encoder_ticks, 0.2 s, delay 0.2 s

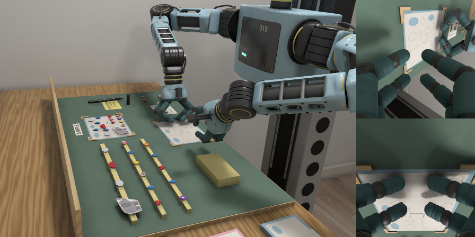R joints 91 49 -111 130 -100 59 81, 337 -83 13, 0 26 -97, -100 -1 0, 21, tips 19 -18 109, 19 19 109, -19 18 109, -19 -18 109. L joints 99 80 -121 132 -56 39 -66, 335 115 84, -1 -78 -63, -1 -63 78, 13, tips 19 15 131, 19 -15 131, -19 -15 131, -19 14 131. Torso joints 633. Base. Camera 737 875 451, -36 -85 -37, -93 37 5
3087,2603,785,3525,906,2725,2975,21,19,-18,109,19,19,109,-19,18,109,-19,-18,109,3176,2963,676,3552,1416,2493,1292,13,19,15,131,19,-15,131,-19,-15,131,-19,14,131,633,0,0,2048

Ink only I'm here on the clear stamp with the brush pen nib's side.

3174,2668,825,3536,1037,2794,2806,23,19,-20,110,19,19,109,-19,18,109,-19,-19,109,3176,2964,678,3554,1415,2494,1296,14,19,15,131,19,-15,131,-19,-15,131,-19,14,131,632,0,0,2048
